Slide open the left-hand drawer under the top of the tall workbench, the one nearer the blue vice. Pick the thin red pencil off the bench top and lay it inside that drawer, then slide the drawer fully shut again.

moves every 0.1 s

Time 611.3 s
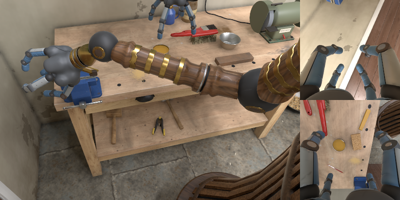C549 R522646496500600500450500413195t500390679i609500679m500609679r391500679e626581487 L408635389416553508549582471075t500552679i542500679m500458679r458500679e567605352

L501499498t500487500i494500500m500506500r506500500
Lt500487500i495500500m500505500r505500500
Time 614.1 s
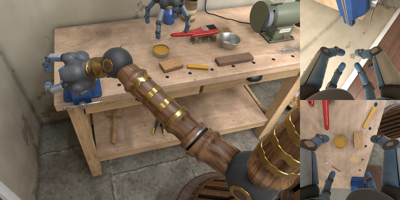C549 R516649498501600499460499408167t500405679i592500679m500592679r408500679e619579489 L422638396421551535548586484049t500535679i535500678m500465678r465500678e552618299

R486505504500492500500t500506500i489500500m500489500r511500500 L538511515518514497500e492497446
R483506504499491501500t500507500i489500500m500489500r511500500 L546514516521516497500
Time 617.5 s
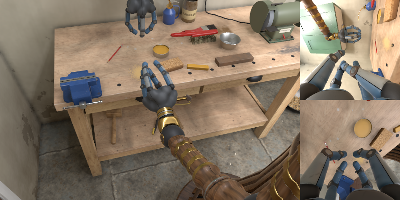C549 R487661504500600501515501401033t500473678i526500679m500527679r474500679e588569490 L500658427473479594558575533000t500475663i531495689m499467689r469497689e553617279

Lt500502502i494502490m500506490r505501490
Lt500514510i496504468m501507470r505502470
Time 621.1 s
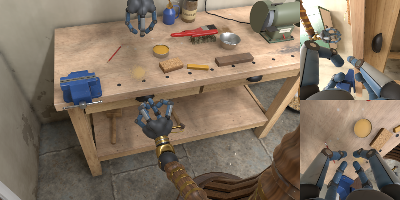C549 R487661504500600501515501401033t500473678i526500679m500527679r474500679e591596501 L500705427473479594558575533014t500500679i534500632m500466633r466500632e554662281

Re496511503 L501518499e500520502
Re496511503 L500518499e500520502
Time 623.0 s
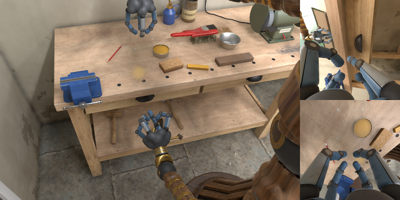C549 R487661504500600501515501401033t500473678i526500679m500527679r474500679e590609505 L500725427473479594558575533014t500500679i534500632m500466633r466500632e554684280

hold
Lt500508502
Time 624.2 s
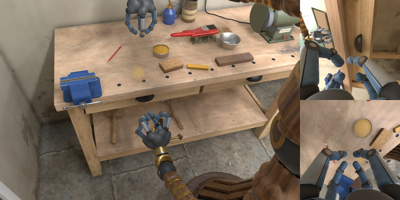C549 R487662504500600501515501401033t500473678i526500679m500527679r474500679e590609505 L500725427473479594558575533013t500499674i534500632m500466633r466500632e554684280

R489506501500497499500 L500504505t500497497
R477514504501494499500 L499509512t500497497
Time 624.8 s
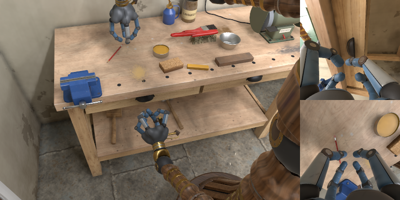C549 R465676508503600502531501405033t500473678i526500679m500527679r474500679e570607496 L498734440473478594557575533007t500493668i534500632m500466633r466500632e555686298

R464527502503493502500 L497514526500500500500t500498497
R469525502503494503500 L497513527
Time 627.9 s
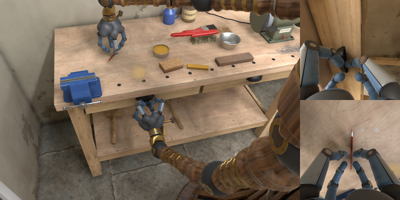C549 R450692509499600507539507408033t500473678i526500679m500527679r474500679e552609484 L494737460474479594557575533004t500490663i534500632m500466632r466500632e555682329

Lt500501502
Lt500500502
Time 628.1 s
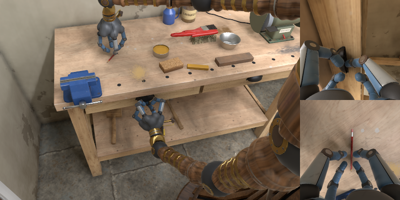C549 R450692509499600507539507408033t500473678i526500679m500527679r474500679e552609484 L494737460473479594557575533005t500491664i534500632m500466632r466500632e555682329

L500497499t500500501
L501495499
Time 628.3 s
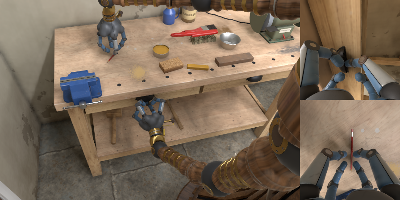C549 R449692509499600507539507408033t500473678i526500679m500527679r474500679e552609484 L494737460473479594557575533005t500491664i534500632m500466632r466500632e556682329

L501493499t500499499
L501493499t500498497
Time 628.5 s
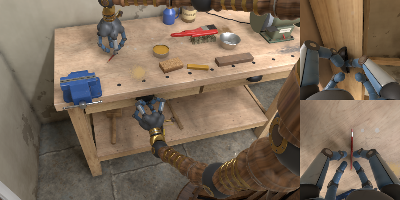C549 R450692509499600507539507408033t500473678i526500679m500527679r474500679e552609484 L494736460473479594557575533004t500490664i534500632m500466632r466500632e556682327

L501493498
L500493498t500501500
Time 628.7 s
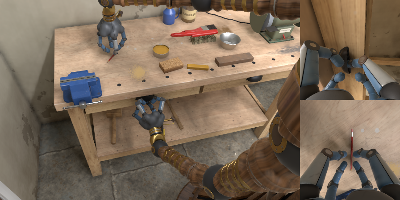C549 R450692509499600507539507408033t500473678i526500679m500527679r474500679e552609484 L494735460473479594557575533003t500489663i534500632m500466632r466500632e557683326

L500493499t500501501
L501493498
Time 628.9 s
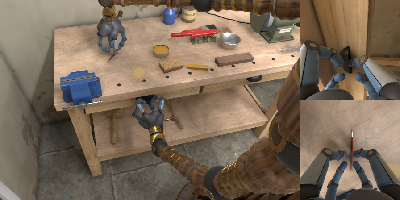C549 R449692509499600507539507408033t500473678i526500679m500527679r474500679e552609484 L494734460473479594557575533005t500491664i534500632m500466632r466500632e557683325

L501492499t500498499
L501499499t500495497
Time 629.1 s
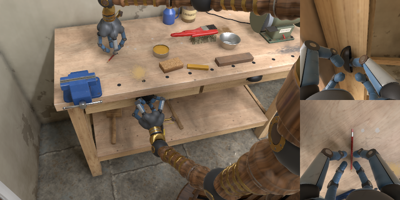C549 R449693509499600507539507408033t500473678i526500679m500527679r474500679e552609484 L494733459473479594557575533007t500493665i534500632m500466632r466500632e557683323

Lt500492494
Lt500490492
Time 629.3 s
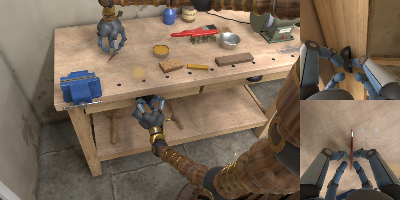C549 R449692509499600507539507408033t500473678i526500679m500527679r474500679e552609484 L494734460473478594557575533005t500491664i534500632m500466632r466500632e557683325

L500498499t500490491
Lt500491491
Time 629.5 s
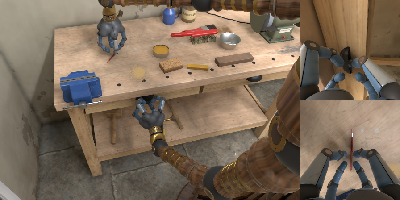C549 R450692510499600507539507408033t500473678i526500679m500527679r474500679e552609484 L494734460474479594557575533003t500489663i534500632m500466632r466500632e557683325

Lt500493492
L500497497t500495494
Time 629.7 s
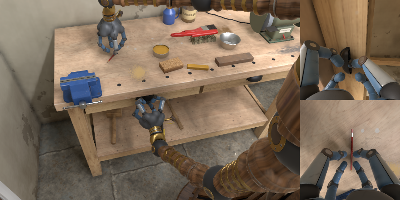C549 R450692510499600507539507408033t500473678i526500679m500527679r474500679e552609484 L494734460474479594557575533003t500489662i534500632m500466632r466500632e557683325

R501498498 L501497495t500496495
L501497492t500497496
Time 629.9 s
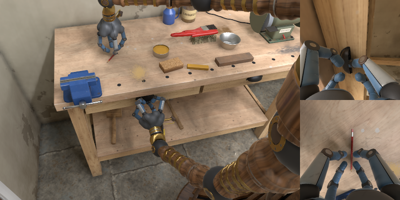C549 R449692509499600507539507408033t500473678i526500679m500527679r474500679e552609484 L494733460473479594557575533004t500490663i534500632m500466632r466500632e557683325

L503498487t500497496
L505499482t500495495
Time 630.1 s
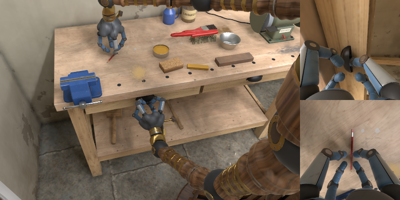C549 R449692510499600507539507408033t500473678i526500679m500527679r474500679e552609484 L494733458473478594557575533008t500494667i534500632m500466632r466500632e557683323

L508499473t500490492
R501498497 L511500463t500485487
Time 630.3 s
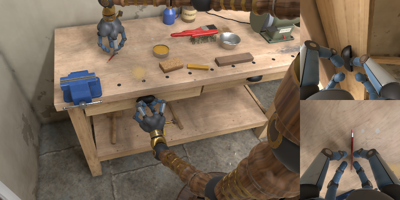C549 R449693510499600507539506408033t500473678i526500679m500527679r474500679e553609484 L496733453473479594557575533008t500494667i534500632m500466632r466500632e557684317

L514500452
L514499447t500485486
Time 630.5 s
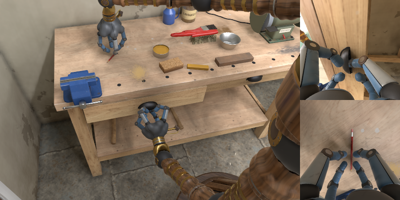C549 R450692509499600507539507408033t500473678i526500679m500527679r474500679e553609484 L499734443473479594557575533003t500489663i534500632m500466632r466500632e557686305

L514498445t500487487
L513497444t500489489
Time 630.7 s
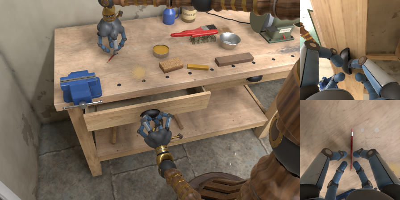C549 R449692509499600507539507408033t500473678i526500679m500527679r474500679e552609484 L503734431473480594558575533001t500487661i534500632m500466632r466500632e555686291

L513496444t500492492
L513496445t500495494
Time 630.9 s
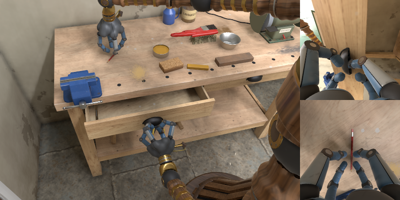C549 R449692509499600507539507408033t500473678i526500679m500527679r474500679e552609484 L506734419473480594558575533001t500487662i534500632m500466632r466500632e554684279

L512496449t500497496
L511496456t500499498
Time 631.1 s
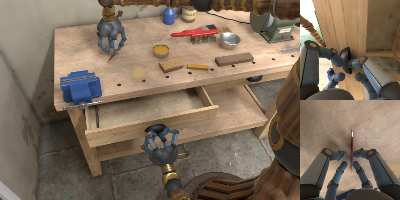C549 R449692509499600507539507408033t500473678i526500679m500527679r474500679e552609484 L508734409473479594557575533003t500489663i534500632m500466632r466500632e554682269

L509497468t500500499
L506498480t500500499
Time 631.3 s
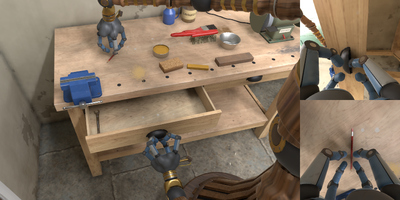C549 R449692509499600507539507408033t500473678i526500679m500527679r474500679e552609484 L510733403473479594557575533005t500491663i534500632m500466632r466500632e555680263

L504498491t500499499
Lt500497498
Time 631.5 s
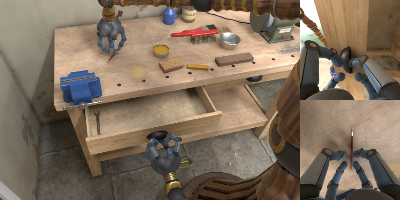C549 R449692509499600507539507408033t500473678i526500679m500527679r474500679e552609484 L510733402473479594557575533005t500491664i534500632m500466632r466500632e555680261

Lt500495497
Lt500494496
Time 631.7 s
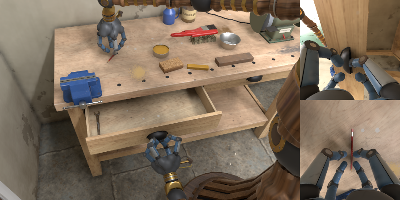C549 R449692509499600507539507408033t500473678i526500679m500527679r474500679e552609484 L510733402473479594557575533004t500490664i534500632m500466632r466500632e555680262

L502500499t500493495
R504499498499501499500 L502506499t500493495
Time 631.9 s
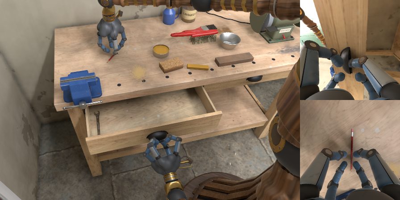C549 R450692509499600507539506408033t500473678i526500679m500527679r474500679e552609484 L510734402473478594557575534003t500489663i534500632m500466632r466500632e555680262

R506501498 L501513499t500494494
R505503499499501499500 L500518498t500497496
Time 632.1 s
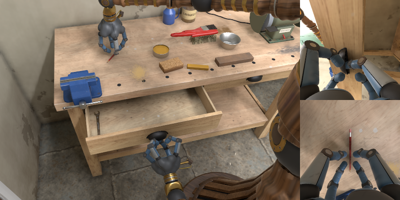C549 R451693509500600506538505408033t500473678i526500679m500527679r474500679e553609484 L510737402474478594557575534000t500485659i534500632m500466632r466500632e555681264

R503504499 L500516498t500502499
L501509499t500506504
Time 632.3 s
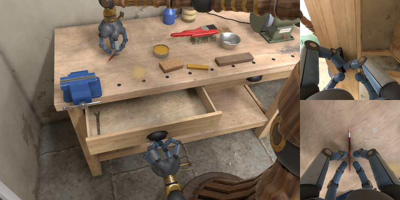C549 R451694509501600505538505408033t500473678i526500679m500527679r474500679e552610483 L510740402474478594557575533000t500485659i534500632m500466632r466500632e555681267

Lt500506506
Lt500504505
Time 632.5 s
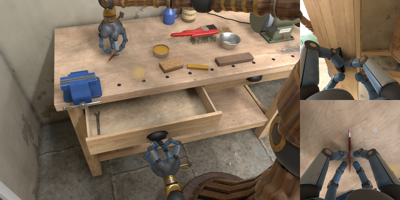C549 R451694509501600505538505408033t500473678i526500679m500527679r474500679e552610483 L511741402473478594557575533004t500490663i534500632m500466632r466500632e555681267

hold
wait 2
L500500500
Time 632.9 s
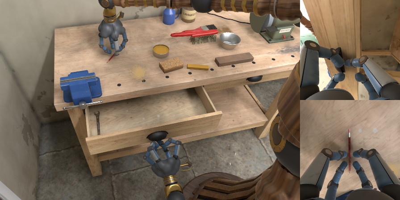C549 R451694509501600505538505408033t500473678i526500679m500527679r474500679e552610483 L511741402473479594557575533005t500491665i534500632m500466632r466500632e555681267

R502498500 Lt500499500
Lt500498498
